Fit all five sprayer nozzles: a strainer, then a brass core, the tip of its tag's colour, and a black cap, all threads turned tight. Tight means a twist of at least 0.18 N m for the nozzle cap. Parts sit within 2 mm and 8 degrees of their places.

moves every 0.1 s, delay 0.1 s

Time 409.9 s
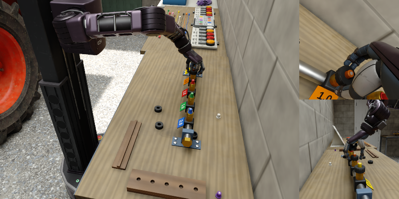C537 R555635490499600499596500473039t512514605i520565605m506565605r492533554l482533549e503562443

R499500500501445500500
R499500500501453500500
R500500500500459500500
R500500501500464500500
R501499501500464500500e498525491
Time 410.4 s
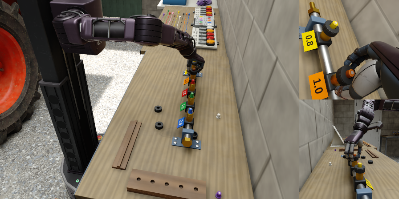C537 R555636490499600499583501556039t512514605i520565605m506565605r492533555l482532550e499564428

R500499501501464500500e499541493
R500500500501466500500t500506500i499495500m500495500e498544498
R499500501501476499500
R498500502500488499500i500494500m500495500
R498499502499495499500t500505500i500499500m500495500
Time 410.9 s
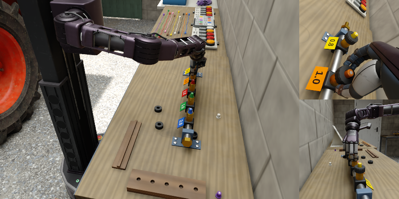C537 R555635490499600501541500591032t513517605i520561606m506562605r492533555l482532550e498579426

R499500501499500500500t500500499m500495500
R499500501499513500500t501505499i500497499m500498499
R499500501499528500500t501509498i499494499m500497498r500501498l500500498e500475495
R498500500500537500500t501507499i500497500m500499499r500500497
R498500500500540500500t502507499i499497500m500497499e500482498
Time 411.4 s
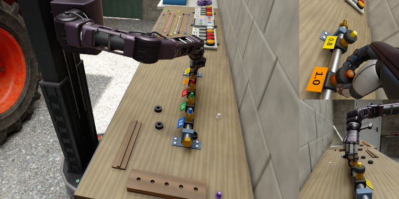C537 R555636490500600499553501585029t512518604i520559605m506559605r492534555l482532550e498576425

R498500501500540500500t502507499i499495499r500500498l501500498
R500500501500543500500t502508498m499494498r500500498
R500499501500549500500t502509498i499493498r500500498l501500498
R499499502500555499500t502510498m500494498r500500498l500500498
R499500502500558499500t501511498r500500498l500500498e510508534
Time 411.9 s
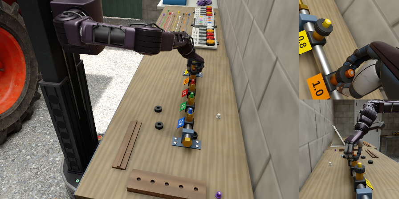C537 R555636490499600499596501528028t513519604i520560605m505560605r492534551l483532547e499571428

R499500502500560500500r500500498l500500498
R499500501500559500500l500501498
R499500501499559500500
R499500500498560500500t503512498r499501499e498459580
R499499501499554500500t502508498i499496499m500496499r500501499e492475576
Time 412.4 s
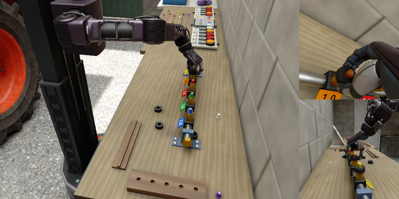C537 R555636490500600500576500435028t512519604i520559605m506559605r492533549l482533544e504568451

R500498501500532499500t500502500i500499500m500499500r501500500
R499499501501506499500t499499500i500501500m500501500r500499501
R499500499500475500500t500496500i500503500m500503500r500499501e503494473
R499500500500454501500t501495500i500504500m500504500e505496450
R499499501500444501500e504505437
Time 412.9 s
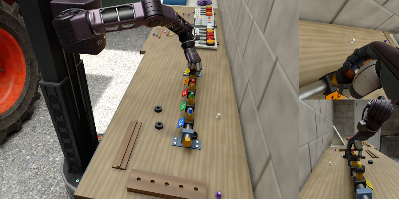C537 R555636490500600500547500412031t512517605i520561605m506561605r492533549l482534544e503560466

R499499501501442500500r500500501l500500501
R499499501501441500500i500501500m500501500r500500503e496509441
R498499501501441500500l500499504e492512443
R499500500501440500500
R499500500501443500500i500501500r499501503
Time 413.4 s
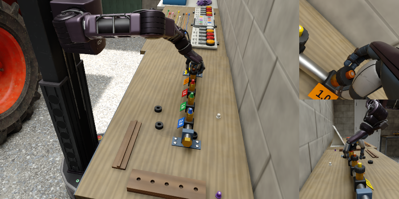C537 R555636490499600500600501491038t512513604i520564605m506564605r492533551l482533545e502564438

R499500500500451500500r499501503
R499499501501459499500l500500502
R500499501501463499500r500500502
R501499501500464500500
R500499501500464500500l500500501
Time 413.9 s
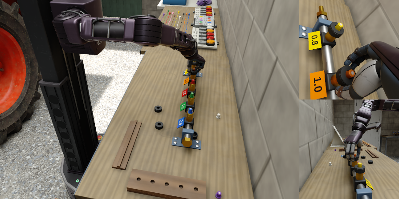C537 R555636490500600500575500566039t512513604i520565605m506565605r491534555l482532549e499565427

R499500501500464500500t501502500i500499500m500499500e498546498
R499500501501471499500t501505500i500495500m500495500
R499500500500484500500
R499499501500493500500t500505500i500495500m500495500
R498499502500497500500t500504500i500495500m500495500
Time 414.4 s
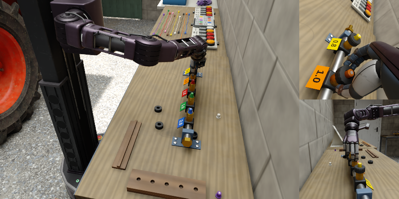C537 R555636490500600500535500594032t513517605i520562605m506561605r492534556l482532550e498580427

R499500501500508499500t500499500i500495500m499500500
R499500501499524499500t500503499i499499499m500499499
R499500500499535500500t501509498i499499499m500497498r500500498l500501499e499472492
R499500500500539500500t501513497i499496499m500494498l501500498
R499500501500539500500i499494499r500500497e501485500
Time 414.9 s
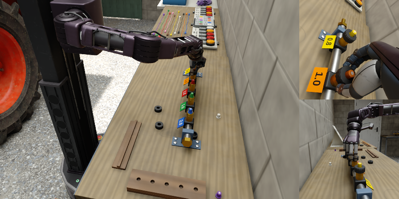C537 R555636490500600499556501583029t512518604i520559605m506560605r492534555l482533550e498575425

R499499502500539500500m499493498l501501498
R500499501500544500500r500500498l501500498
R500499501500552500500t501508499i499495499m500494499r500500498
R500499501500558499500t500506499i499496499m500495499r500500498l500500498
R499499501500560499500t500508499r500500498l500500498e511501539
